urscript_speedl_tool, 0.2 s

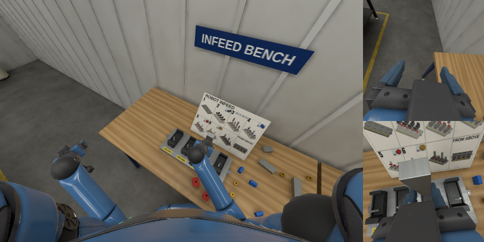R 149 695 358, 39 71 58, 84 -1 -55, 38. L -517 586 274, -56 60 57, 68 -5 73, 94. Base. Camera 851, 0 80 61, 100 0 0

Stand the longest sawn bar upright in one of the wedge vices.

speedl(in_tool([-0.001, 0.000, 0.004, 0.00, 0.00, 0.00]), a=5) # right
rq_move(254) # right
speedl(in_tool([0.000, 0.000, 0.000, 0.00, 0.00, 0.00]), a=5) # left
rq_move(0) # left
set_base([0.000, 0.000, 0.00])
